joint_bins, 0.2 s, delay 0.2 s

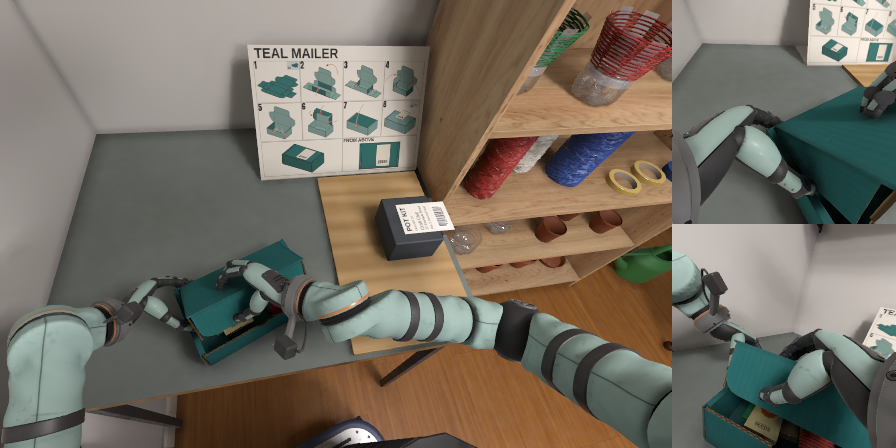R joints 37 19 -51 106 21 -58 91, 458 92 130, 16 64 -75, 94 14 32, 46, tips 14 9 105, 18 65 105, 3 69 105. L joints 26 26 -8 88 84 -87 55, 505 164 64, -25 -67 -70, -96 8 27, 81, tips 14 9 102, 18 -88 104, 4 -88 105. Torso joints 314. Base. Camera 230 78 654, 47 -32 -82, -43 -90 11

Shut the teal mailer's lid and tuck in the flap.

118 126 126 128 102 140 126 142 128 126 128 128 130 128 128 128 128 128 128 128 128 128 128 128 219 128 128 128 128 128 128 128 128 128 128 128 128 128
